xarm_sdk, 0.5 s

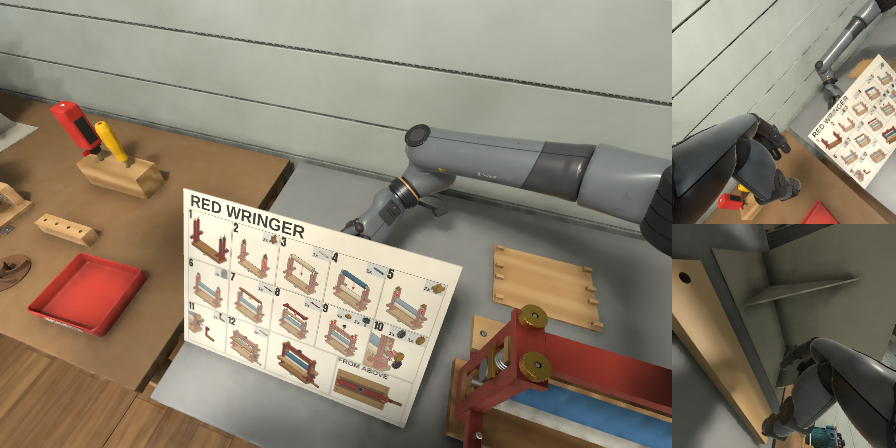R 520 -26 79, 19 66 -73, -92 38 10, 49, tips 16 2 124, 28 90 125, 6 44 75, -13 40 67. L 375 351 448, 1 -1 -100, -82 57 -1, 37, tips 17 -20 124, 26 -74 125, 6 -74 125, -13 -40 67. Base. Head 0 50. Camera 127 1 613, 64 0 -77, 0 -100 0
right.set_servo_cartesian([519.8, -25.8, 78.7, 171.9, 42.4, -118.2])
right.set_gripper_position(430)
right.move_thumb(16.2, 1.9, 123.7)
right.move_index(27.5, 90.3, 124.9)
right.move_middle(5.6, 43.7, 74.8)
right.move_ring(-13.1, 40.4, 66.7)
left.set_servo_cartesian([375.4, 351.2, 447.8, -179.2, 0.2, -125.0])
left.set_gripper_position(330)
left.move_thumb(16.9, -20.1, 123.9)
left.move_index(26.0, -73.8, 125.1)
left.move_middle(5.6, -73.9, 124.5)
left.move_ring(-13.1, -40.0, 66.7)
base.move(0.0, 0.0, 0.0)
head.move(-0.1, 50.5)

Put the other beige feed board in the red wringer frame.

right.set_servo_cartesian([514.1, -30.5, 30.9, 172.0, 42.4, -118.2])
right.set_gripper_position(429)
right.move_thumb(16.3, 2.3, 123.6)
right.move_index(27.2, 90.1, 124.6)
right.move_middle(5.6, 43.7, 74.7)
right.move_ring(-13.3, 40.4, 66.8)
left.set_servo_cartesian([375.4, 350.7, 447.6, -179.3, 0.2, -125.0])
left.set_gripper_position(332)
left.move_thumb(17.5, -19.8, 123.5)
left.move_index(25.8, -73.8, 125.2)
left.move_middle(5.6, -73.7, 124.5)
left.move_ring(-13.2, -40.0, 66.8)
